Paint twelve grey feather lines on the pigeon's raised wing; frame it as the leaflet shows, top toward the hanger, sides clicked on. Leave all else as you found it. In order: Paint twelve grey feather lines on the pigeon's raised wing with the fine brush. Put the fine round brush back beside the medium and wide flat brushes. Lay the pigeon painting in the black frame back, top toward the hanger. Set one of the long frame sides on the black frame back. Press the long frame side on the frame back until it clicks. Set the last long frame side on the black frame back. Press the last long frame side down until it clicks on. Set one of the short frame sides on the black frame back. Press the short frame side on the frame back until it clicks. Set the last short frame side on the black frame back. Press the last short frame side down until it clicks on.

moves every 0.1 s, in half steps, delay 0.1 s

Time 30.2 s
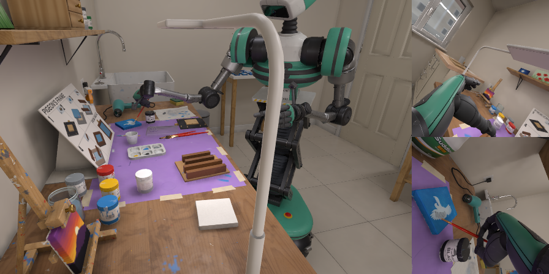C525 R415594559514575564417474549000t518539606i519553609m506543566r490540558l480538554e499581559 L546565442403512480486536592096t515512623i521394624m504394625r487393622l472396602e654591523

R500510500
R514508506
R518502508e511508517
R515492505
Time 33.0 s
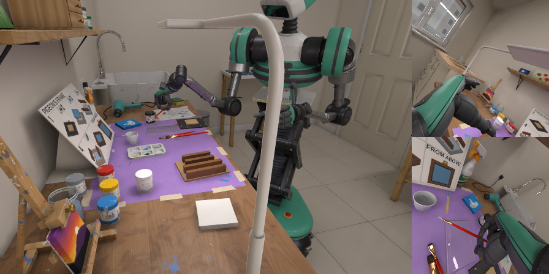C525 R447592525499599513415492552000t518539606i519553609m506543566r490540558l480538554e527590546 L546565442403512480486536592096t515512623i521394624m504394625r487393622l472396602e654591523

R515570486480496502500e529516555
R512570489481498503500e529512555
R512566489483498505500e524508556
R512560492484498504500e525506545
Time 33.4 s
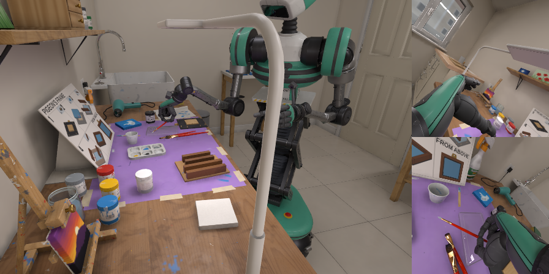C525 R450606522497600500414497551000t518539606i519553609m506543566r490540558l480538554e533593557 L546565442403512480486536592096t515512623i521394624m504394625r487393622l472396602e654591523

R509550495487498501500
R506536497
R501524499
R499516501
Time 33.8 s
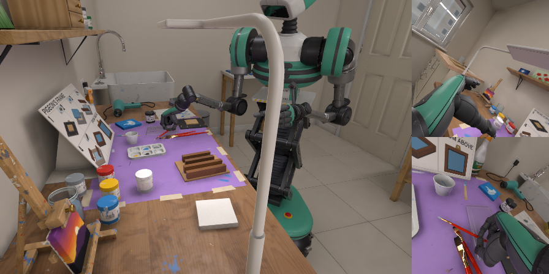C525 R452615520496600493414500551000t518539606i519553609m506543566r490540558l480538554e537594564 L546565442403512480486536592096t515512623i521394624m504394625r487393622l472396602e654591523

R499510501
hold
hold
hold
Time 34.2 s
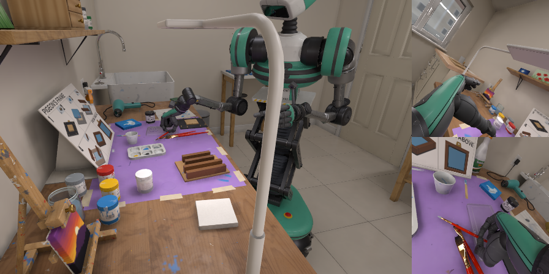C525 R452617521496600493414500551000t518539606i519553609m506543566r490540558l480538554e538594564 L546565442403512480486536592096t515512623i521394624m504394625r487393622l472396602e654591523

Rt500502499i500498499l500500501
Rt499500500i500499500l500500501
Rt500499500i500501500l501500500
Rt500498500i500502500l500500499
Rt501497500i500503500
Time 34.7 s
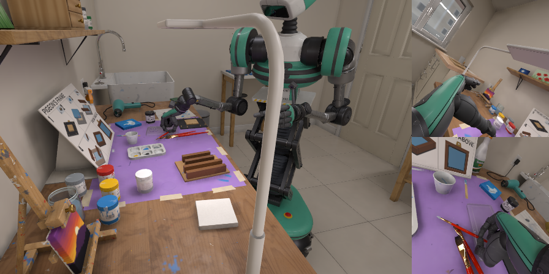C525 R452617521496600493414500551000t517538606i519553609m506543566r490541558l479538554e538594564 L546565442403512480486536592096t515512623i521394624m504394625r487393622l472396602e654591523

R500500500t500495500i499506500m500500501r500500501l500500501
Rt500493501i499508499m500500505r500500502l500500503
Rt500496500m500500506r499501504
Rm500500506r500500504
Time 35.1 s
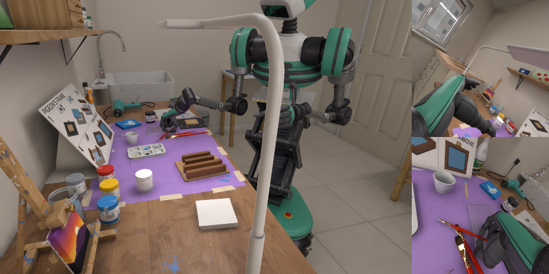C525 R452617521496600493414500551003t517533606i518559609m506543567r491540559l479538555e538594564 L546565442403512480486536592096t515512623i521394624m504394625r487393622l472396602e654591523

Rm500500504r500500504l501500502
R500492500r500500502
R500480500r500500502
R500462500r500500502l500501501
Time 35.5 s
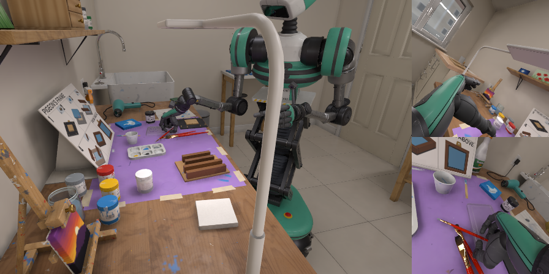C525 R452617521496600493414500551006t518532606i518563608m506543573r490541564l479538558e538594564 L546565442403512480486536592096t515512623i521394624m504394625r487393622l472396602e654591523

R500446500
R500440500m500501501
R500446500l500500501
R500462500l500500501
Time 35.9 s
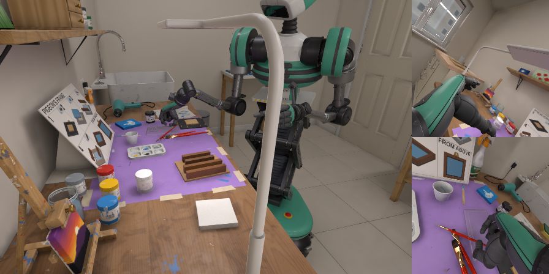C525 R452607520496600493414500551007t518532606i518563608m506543574r490541566l479539558e535594562 L546565442403512480486536592096t515512623i521394624m504394625r487393622l472396602e654591523

R500482500
hold
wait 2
Rt500495506i499508505m499501505r500499501
Rt500475515i498530509m498512523r499501515l500499505
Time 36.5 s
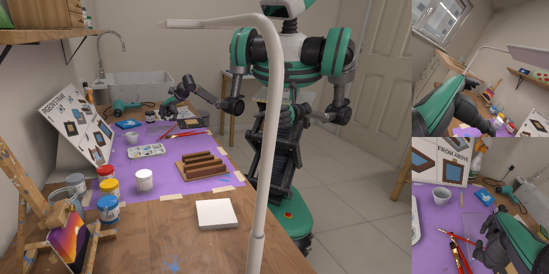C525 R452602520496600493414500551007t518532606i518563608m506544574r490541566l479539559e533594560 L546565442403512480486536592096t515512623i521394624m504394625r487393622l472396602e654591523

Rt499450512i498547507m497546540r496523541l499507529
Rt497443498i503551497m498577530r494564546l494539545
Rt497456487i505539490m499575510r495588523l491580524
Rt496477486i505522490r499570499l491579497
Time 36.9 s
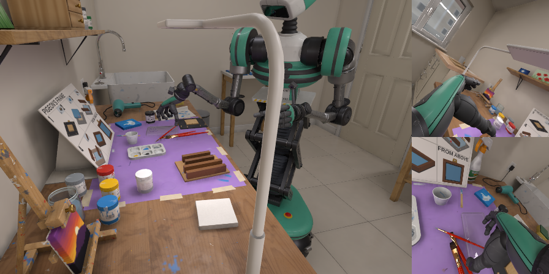C525 R452602520496600493414500551093t517487621i516607617m503583615r487560606l478544588e533594560 L546565442403512480486536592096t515512623i521394624m504394625r487393622l472396602e654591523

Rt500492493r503535489l494550480
Rt501497496r503510494l500516487
R500494500t501503502i500498502m500498502r502498503l503498503
R500470500t500510508i500492507m500491507r500491508l503490510
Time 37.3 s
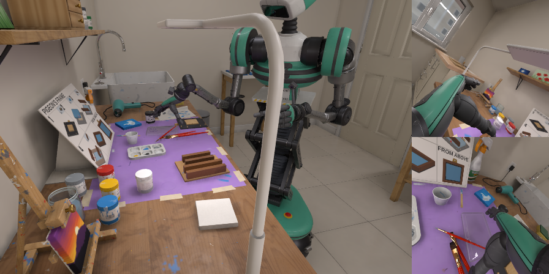C525 R452602520496600493414500551096t515464607i521629607m504630608r487629606l469623586e533594560 L546565442403512480486536592096t515512623i521394624m504394625r487393622l472396602e654591523

R500444500t500511509i500489510m500488510r500488510l502490510
R501438501t500511508i500489509m500488509r500488509l501496504
R501446501t500507504i500490507m500496504r500493504l500496503
R500468500i500494504m500495504r500496502
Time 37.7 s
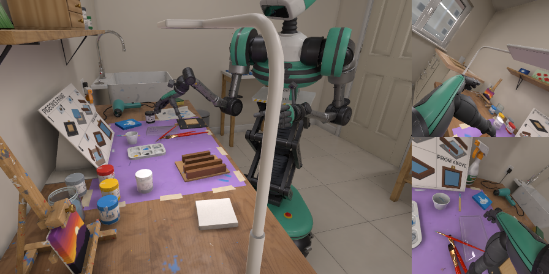C525 R452594520496600493414500551096t515475616i521619616m504619618r487619615l472614596e529593558 L546565442403512480486536592096t515512623i521394624m504394625r487393622l472396602e654591523

Rt500502501i500499500m501500500
Rt500497498i500497501m500496501
Ri500499501m500498501
Rt500501501i500499501
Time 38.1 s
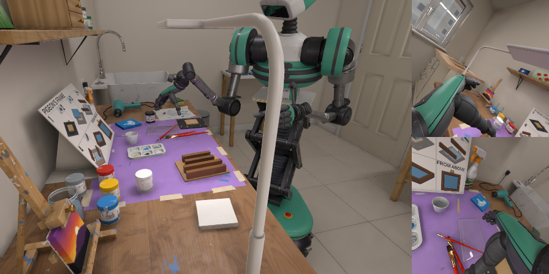C525 R452590520496600493414500551096t515479618i521614619m504615620r488615617l472611597e527592556 L546565442403512480486536592096t515512623i521394624m504394625r487393622l472396602e654591523

R499500501t500506503m500499500
R493498504501500504500t500515505i500494501m500497500
R485496508502500509500t500502500i500499500m501500500
R475494512504502513500t500503501i500497501m500498501
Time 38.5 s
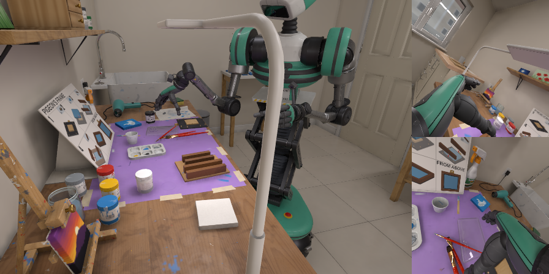C525 R451590521495600493414499551096t515483620i521612620m504613621r488615617l472611597e527592556 L546565442403512480486536592096t515512623i521394624m504394625r487393622l472396602e654591523

R464492517508502517500t500493498i500504499m500502500e494500511
R451486520510502523500t500496499e494500511
R442480526513502529500e494500514
R435474530514502533500e492500518
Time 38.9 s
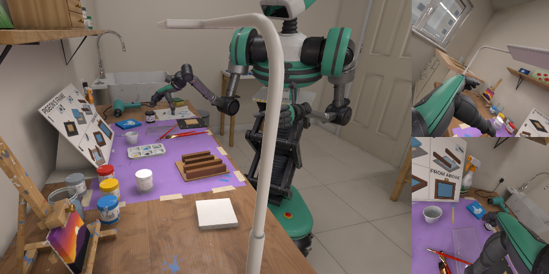C525 R443588524483599498415486551096t515482619i521612620m504613621r488615617l472611597e526592558 L546565442403512480486536592096t515512623i521394624m504394625r487393622l472396602e654591523

R431468534518500538500e491500519
R426460535521496541500e489500524
R423452535525494545500e489500526
R424444532530492548500e487498528
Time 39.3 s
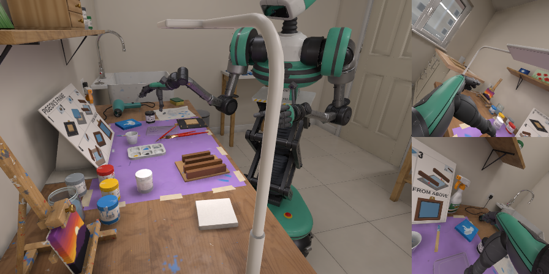C525 R428581531459591509422459547096t515481619i521613620m504614621r488615617l472611597e523592562 L546565442403512480486536592096t515512623i521394624m504394625r487393622l472396602e654591523

R425436528535488550500e486496529
R430430521539484548500e484496530
R436428513545480549500e484494533
R441430500549476547500e483494535
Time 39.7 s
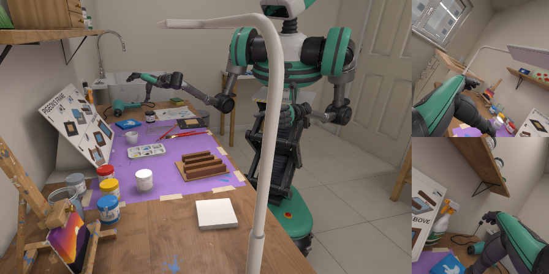C525 R411567537430567523438426527096t515481619i521613620m504614621r488615617l472611597e520591568 L546565442403512480486536592096t515512623i521394624m504394625r487393622l472396602e654591523

R447436486555472545500e481492536
R453446475561468539500e480490537
R462462464565464535500e481488539
R468482456568462527500e481488539
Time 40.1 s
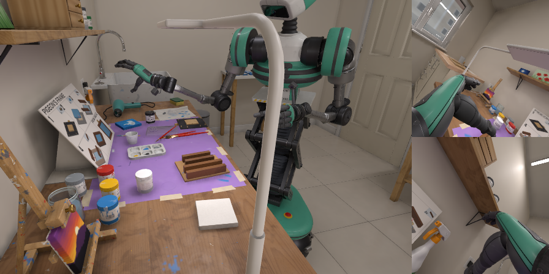C525 R399553535409532526464408485096t515481619i521613620m504614621r488615617l472611597e516590574 L546565442403512480486536592096t515512623i521394624m504394625r487393622l472396602e654591523

R472506452573460520500e481486536
R474520454572460513500e477484529
R471518459561462507500e474486510
R465498467542466502500e467490479
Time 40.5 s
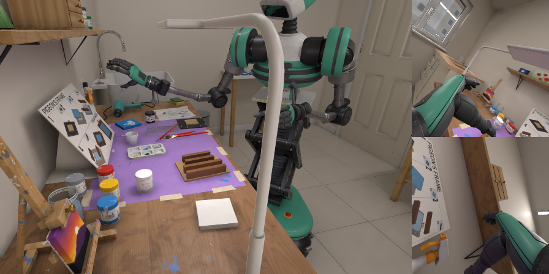C525 R392552525401507509489425435096t515481619i521613620m504614621r488615617l472611597e512587581 L546565442403512480486536592096t515512623i521394624m504394625r487393622l472396602e654591523

R460480477529470496500e463492450
R459480488520474487500e462488437
R463492496518478481500e462484435
R470506500517480474500e465480438
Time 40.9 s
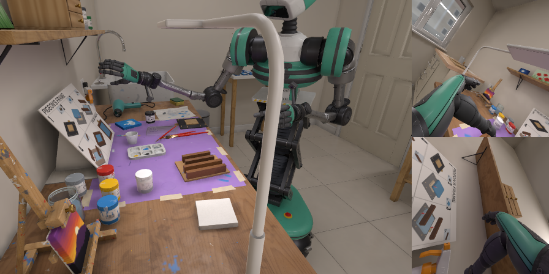C525 R385550519401509489503443418096t515481619i521613620m504614621r488615617l472611597e504585573 L546565442403512480486536592096t515512623i521394624m504394625r487393622l472396602e654591523

R477520505514480468500e466478439
R485530508512482462500e466474442
R491546517511486452500e468472448
R496562531508496438500e471472459
